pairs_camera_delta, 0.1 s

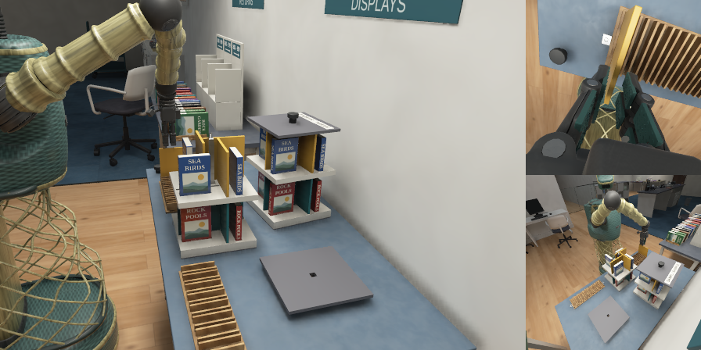R -386 -142 1660, -4 92 39, 31 38 -87, 21. Base. Camera 725, 4 -92 -39

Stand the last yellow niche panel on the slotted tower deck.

position x=+0 y=+9 z=+4 | base forward=+0 left=+0 turn_left=+0.0
